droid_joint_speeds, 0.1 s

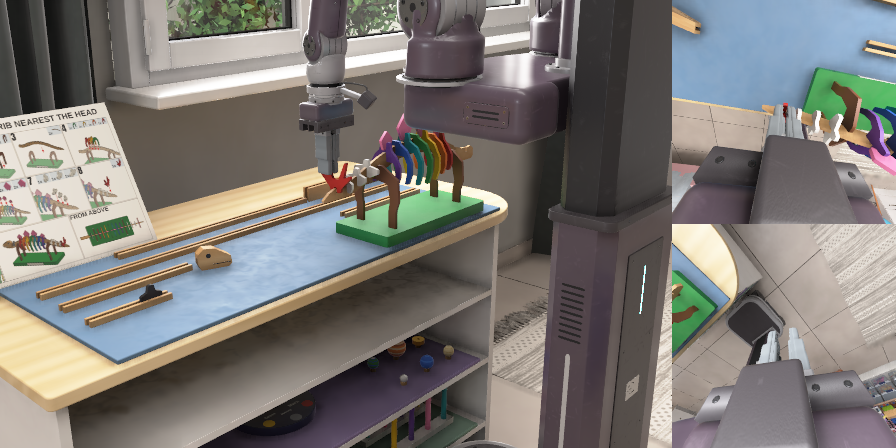R joints 71 -10 52 109 0 29 -43, 145 -440 1008, 0 0 -100, -47 -88 0, 16. L joints -10 17 51 101 0 12 10, 350 139 901, -1 0 -100, 0 -100 0, 5. Torso joints 779. Base. Camera -695 1192 1280, 66 -68 -31, -72 -69 -2

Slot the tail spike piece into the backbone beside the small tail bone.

[0.00, 0.00, 0.00, 0.00, 0.00, 0.00, 0.00, 0.82, 0.00, 0.02, 0.02, -0.01, 0.00, -0.03, 0.01, 1.00, 0.000, 0.000, 0.000, 0.00]
